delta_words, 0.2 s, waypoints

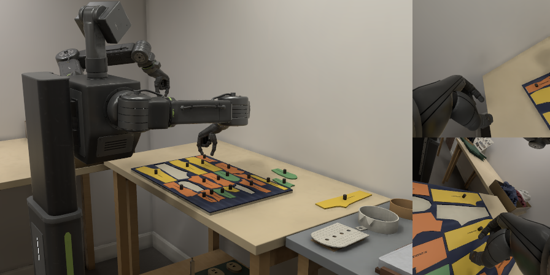R 1 499 1781, 0 100 0, -93 0 37, 15, tips 13 20 104, 13 59 105, 5 36 62, -8 34 56, -18 33 50. L -179 311 1979, 0 100 -1, -62 0 -79, 16, tips 12 -20 104, 12 -59 106, 6 -37 63, -8 -34 55, -18 -33 50. Base. Camera 1432, 0 24 97, 100 0 0

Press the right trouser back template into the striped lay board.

R right 56 down 3 near 37 cw 17 close 1t500500500i500499500m500500499r500500500l500500499 L right 1 close 1t500500500i500500500m500500500r500501499l500500500 B500500500
